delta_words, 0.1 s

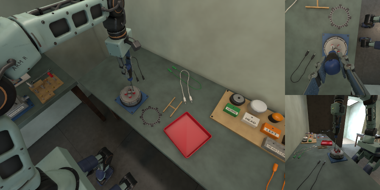R -106 438 412, 1 100 -1, -39 -1 -92, 31. Base. Camera 689, -7 84 53, 100 9 0

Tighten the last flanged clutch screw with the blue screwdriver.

R down 3 away 1 cw 29 close 8 B500500500
